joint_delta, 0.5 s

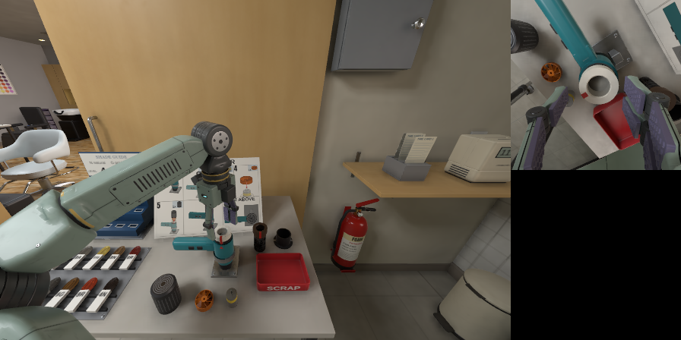R joints -64 109 63 110 62 106 -104, 623 25 977, 0 0 -100, 75 -66 0, 65. Torso joints 553. Camera 247 -14 1316, 90 -13 -42, -15 -99 0

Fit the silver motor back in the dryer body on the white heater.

R407512449666426446315479
